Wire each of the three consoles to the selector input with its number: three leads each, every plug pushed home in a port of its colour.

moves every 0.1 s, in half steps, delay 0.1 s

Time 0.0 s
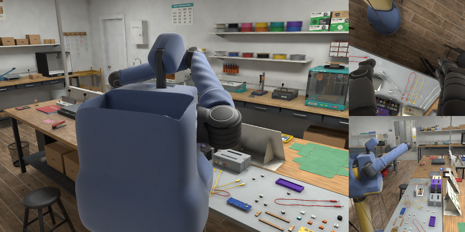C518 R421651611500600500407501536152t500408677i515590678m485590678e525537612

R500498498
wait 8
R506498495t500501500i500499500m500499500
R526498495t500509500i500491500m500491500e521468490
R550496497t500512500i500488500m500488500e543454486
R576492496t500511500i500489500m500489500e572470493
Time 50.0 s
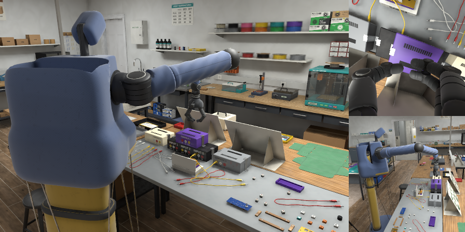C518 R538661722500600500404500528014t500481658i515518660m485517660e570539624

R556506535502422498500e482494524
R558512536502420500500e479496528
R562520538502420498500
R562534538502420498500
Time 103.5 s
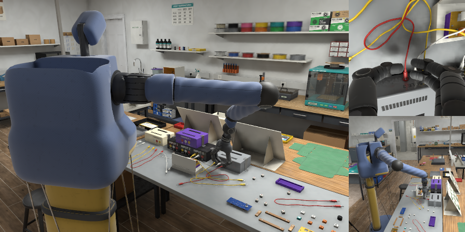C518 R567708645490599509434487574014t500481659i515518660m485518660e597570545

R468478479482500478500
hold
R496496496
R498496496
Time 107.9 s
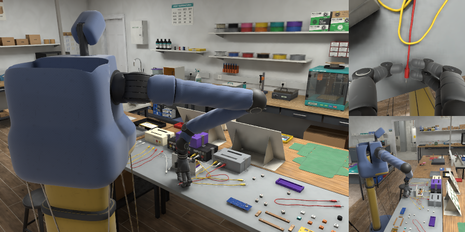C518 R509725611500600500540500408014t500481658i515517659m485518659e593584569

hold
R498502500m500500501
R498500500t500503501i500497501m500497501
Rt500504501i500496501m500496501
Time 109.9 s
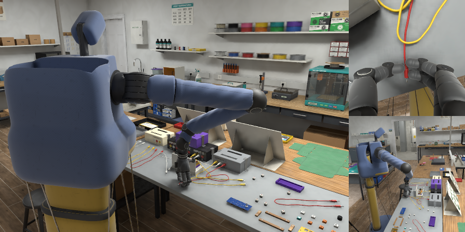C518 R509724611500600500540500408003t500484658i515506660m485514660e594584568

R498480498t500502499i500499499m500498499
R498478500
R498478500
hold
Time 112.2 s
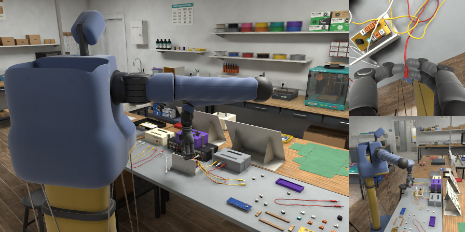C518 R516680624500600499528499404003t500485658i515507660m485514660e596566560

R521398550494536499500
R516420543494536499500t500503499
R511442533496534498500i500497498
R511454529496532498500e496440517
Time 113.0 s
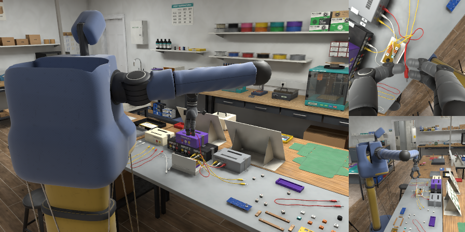C518 R525651642497600492466492406003t500485658i515507661m485514660e594546568

R522456558492582503500i500497498m500496499e495476511
R520470554492582505500
R517482551493580507500
R515496549495580507500t500504498e503502494
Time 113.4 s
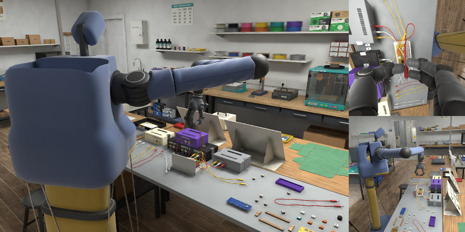C518 R530645655487599490418484445003t500485659i515507661m485514661e593543571

R515510547497582506500e503506490
R515522547499582508500e506520481
R512536543501582508500e509532473
R510554541503580508500e509540473
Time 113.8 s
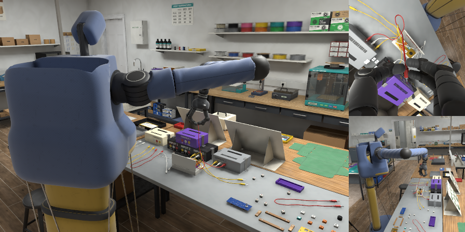C518 R533650666478598499403478504003t500485658i515507661m485514661e594546569

R508572539503580508500e510542475
R507590533505574508500e508544477
R505604528507566505500e506544483
R500610520506552503500e505544493
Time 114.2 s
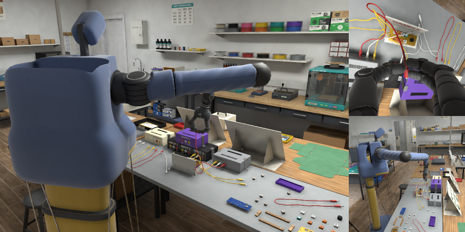C518 R535669674476596513421473555003t500485658i515506660m485514661e595554568

R497612512506538503500e502542502
R497614506506528501500e501540510
R496614502506518499500e496540519
R494612499506510499500e494538525
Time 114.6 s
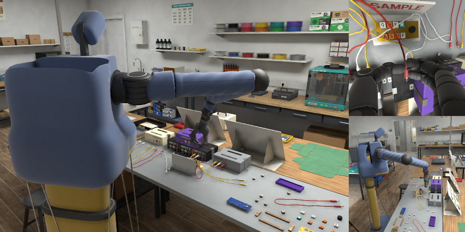C518 R535695677478596520436471571003t500485658i515506660m485514661e594562573

R493608495
R493592493
R493572491
R495540492
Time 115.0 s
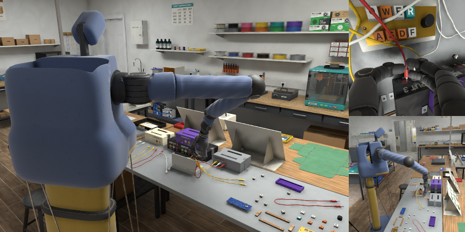C518 R534715677478595521437470572002t500485658i515506660m485514661e593570578

R495514494
Rt500503499
Rt500502499i500498499m500497498
R498498498
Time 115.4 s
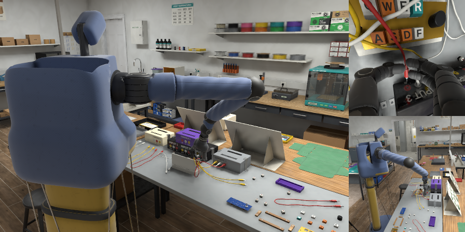C518 R534718676478595522437469571003t500485658i515506660m485514661e593571579

R502498504502500498500
R509496511504502496500
R509496511m500498499
R507496509e499494508
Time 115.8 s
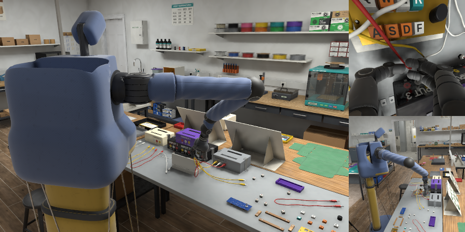C518 R536718678480595523437469571000t500486658i515505660m485511659e593571579

R505496508
R505496508
R504498504
R502496504t500501500
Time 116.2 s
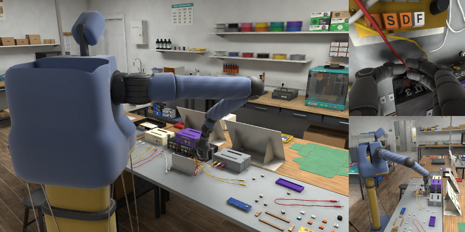C518 R537718680480595523437469571000t500486658i515505660m485511659e592570580

R502496502
hold
Ri500499500m500499500
hold
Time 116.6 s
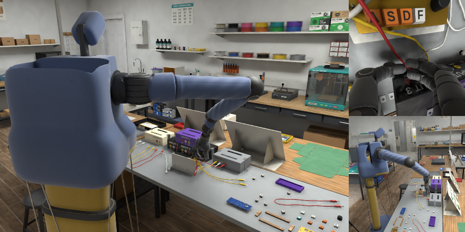C518 R538718680480595523437469571000t500487658i515505660m485511659e592570580

hold
R496496496
R491496495t500501499i500498499
R491498493
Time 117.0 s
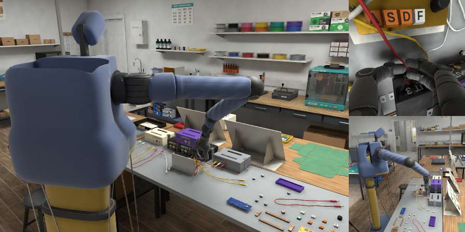C518 R537717680480595523437469571000t500487658i515505660m485510659e592570580

R491498491
R493496493
hold
R496496498
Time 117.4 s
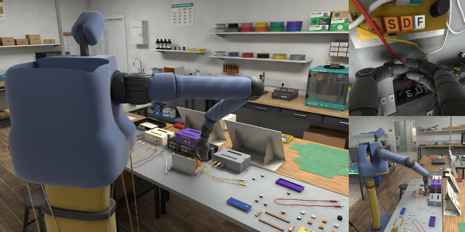C518 R536718679480595523437469571000t500487658i515504660m485510659e593571580

hold
hold
R498482498i500501500m500501500
R496462496498500496500t500498500i500507500m500504500
R491438495491500491500t500495501i500512501m500507501
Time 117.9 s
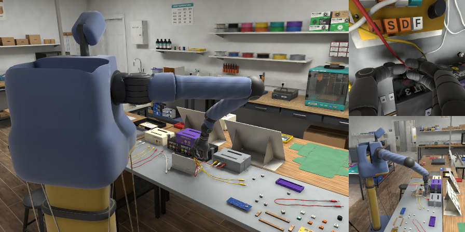C518 R536714679481595523437470572000t500486658i515506660m485511659e593569579

R487416495482500486500t500494501i500512501e493460533
R486404497478500482500
R486402497474500479500t500498500i500504500
R487418495476500480500m500501500e477450571
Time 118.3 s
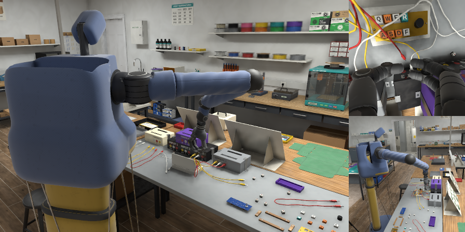C518 R534695677493599510434488574014t500481659i515517661m485517660e591560587

R489438495480500486500e476458563
R493464495487500491500
R498484496493500495500
hold
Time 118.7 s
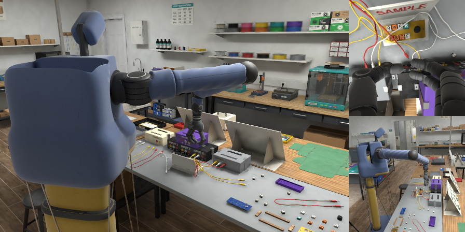C518 R534687677500600501434499575015t500481659i515518660m485518660e588554595

hold
hold
hold
hold
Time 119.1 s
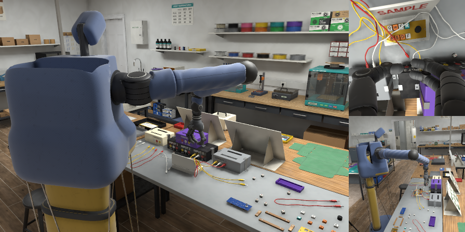C518 R534687677500600500434500575015t500481659i515518660m485518660e587554596

R494498499
hold
hold
R500500504500488500500
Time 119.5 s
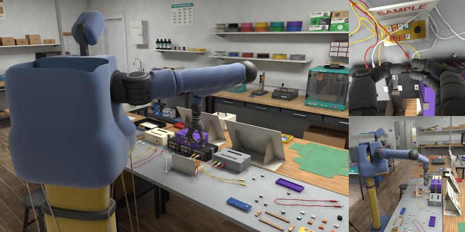C518 R533687677500600500434500575015t500481659i515518660m485518660e587554596

R503506512500474500500
R508530519500456500500
R510554523500446500500
R508556517500456500500
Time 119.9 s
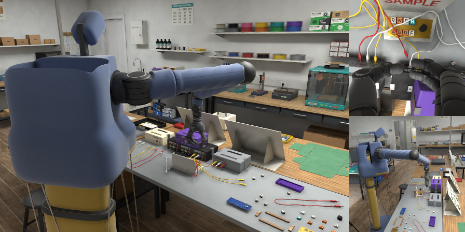C518 R535694681500600500414500552015t500481659i515518660m485518660e586556601

R503544512502472500500e495538513
R500522504502486500500e502534498
Re502516496
hold
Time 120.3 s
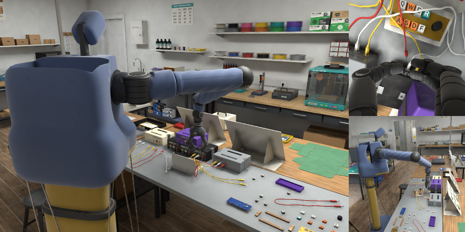C518 R536701682499600499408500540015t500481659i515518660m485518660e585561602

hold
hold
hold
R498498500
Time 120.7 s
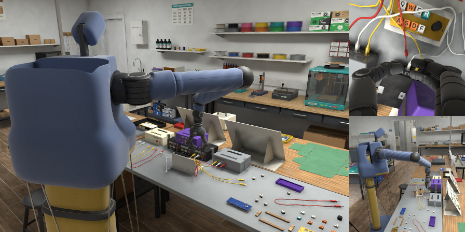C518 R536701682500600500408500540015t500481659i515518660m485518660e585561602

R500498500
hold
hold
hold
R492494479496496500500
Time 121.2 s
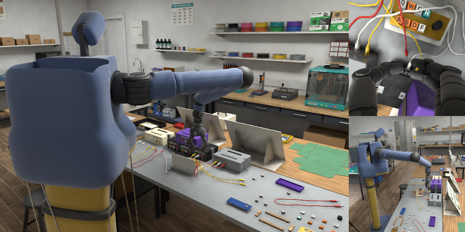C518 R536701683500600500408500540015t500481659i515518660m485518660e585561602

R485494453490492503500
R477498430484488506500
R473504414479484508500
R476510426481484506500e499500506
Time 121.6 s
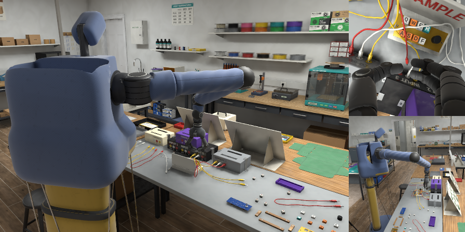C518 R533701671497600491406500533015t500481659i515518660m485518660e587562599

R483514447486490503500
R489508473492496503500
hold
hold
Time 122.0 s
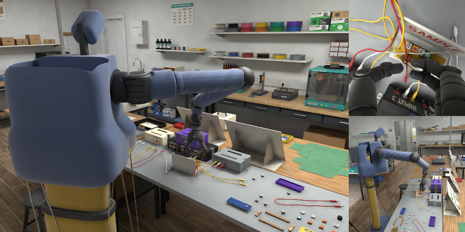C518 R530703661495598483404500527015t500481659i515518660m485518660e586562600

hold
hold
hold
R502494518
R508496537498500500500
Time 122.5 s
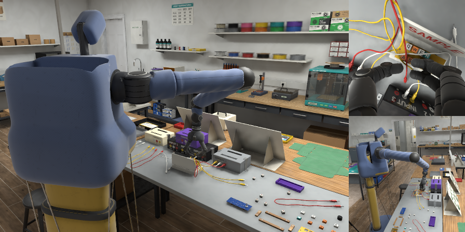C518 R530703662495598483404500527015t500481659i515518660m485518660e586562601

R514512557496500500500
R519530566496502500500
R513538551e475518553
R504538524
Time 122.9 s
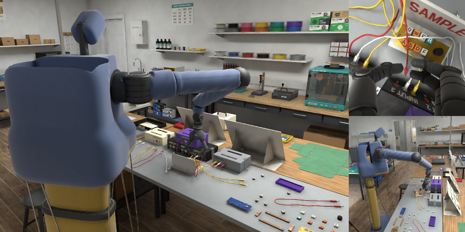C518 R534708675494598480404500528015t500481659i515518660m485518660e580565612

R498520504
R500502498
hold
hold
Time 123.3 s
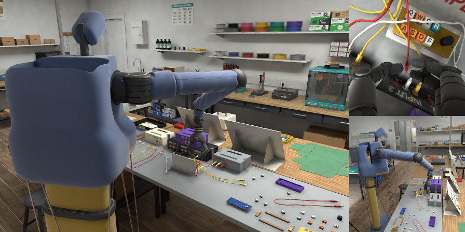C518 R535712676494598480404500528015t500481659i515518660m485518660e580566613

R496516500
R496532500
R498534498
R497524494
